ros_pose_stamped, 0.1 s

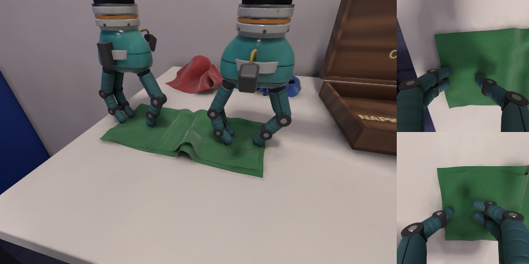R 455 12 18, 1 0 -100, 5 100 0, 30, tips 0 -24 146, 12 23 147, -12 23 147. L 469 209 18, 0 0 -100, -17 -99 0, 40, tips 0 29 146, 12 -27 147, -12 -29 147. Base. Head 14 34. Camera 193 21 196, 80 20 -56, 25 -97 0
right_pose: {position: {x: 0.4551, y: 0.0120, z: 0.0178}, orientation: {x: 0.026, y: 1.000, z: 0.001, w: 0.004}}
right_gripper: {position: 0.0296}
right_thumb: {thumb_x: 0.0000, thumb_y: -0.0236, thumb_z: 0.1457}
right_index: {index_x: 0.0115, index_y: 0.0232, index_z: 0.1465}
right_middle: {middle_x: -0.0115, middle_y: 0.0230, middle_z: 0.1468}
left_pose: {position: {x: 0.4691, y: 0.2095, z: 0.0178}, orientation: {x: -0.996, y: 0.084, z: 0.001, w: 0.002}}
left_gripper: {position: 0.0399}
left_thumb: {thumb_x: 0.0000, thumb_y: 0.0290, thumb_z: 0.1457}
left_index: {index_x: 0.0115, index_y: -0.0269, index_z: 0.1467}
left_middle: {middle_x: -0.0115, middle_y: -0.0290, middle_z: 0.1466}
base: {forward: 0.0000, left: 0.0000, turn_left: 0.000}
head: {pan: 0.248, tilt: 0.601}

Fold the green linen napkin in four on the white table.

right_pose: {position: {x: 0.4551, y: 0.0123, z: 0.0148}, orientation: {x: 0.026, y: 1.000, z: 0.003, w: 0.002}}
right_gripper: {position: 0.0304}
right_thumb: {thumb_x: 0.0000, thumb_y: -0.0239, thumb_z: 0.1462}
right_index: {index_x: 0.0115, index_y: 0.0235, index_z: 0.1469}
right_middle: {middle_x: -0.0115, middle_y: 0.0235, middle_z: 0.1469}
left_pose: {position: {x: 0.4702, y: 0.2166, z: 0.0147}, orientation: {x: -0.995, y: 0.097, z: 0.003, w: 0.001}}
left_gripper: {position: 0.0432}
left_thumb: {thumb_x: 0.0000, thumb_y: 0.0294, thumb_z: 0.1449}
left_index: {index_x: 0.0115, index_y: -0.0314, index_z: 0.1479}
left_middle: {middle_x: -0.0115, middle_y: -0.0312, middle_z: 0.1471}
base: {forward: 0.0000, left: -0.0002, turn_left: 0.000}
head: {pan: 0.248, tilt: 0.599}
